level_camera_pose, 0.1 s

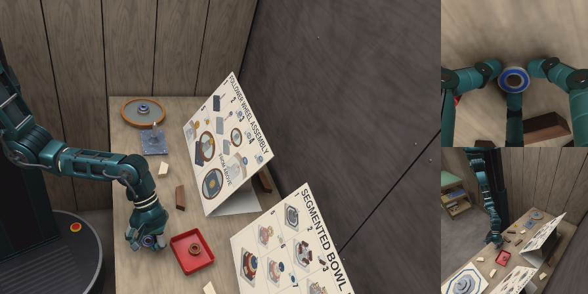R -47 859 507, 0 100 0, -75 0 66, 32, tips 0 -24 153, 21 12 154, -21 12 154. Base. Camera 876, 12 67 73, 98 -18 0
R488715377500600500425500566032t500500500i500500500m500500500 B500500500

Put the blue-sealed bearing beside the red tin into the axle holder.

R488715377500600500425500566015t500511495i487492492m513493492
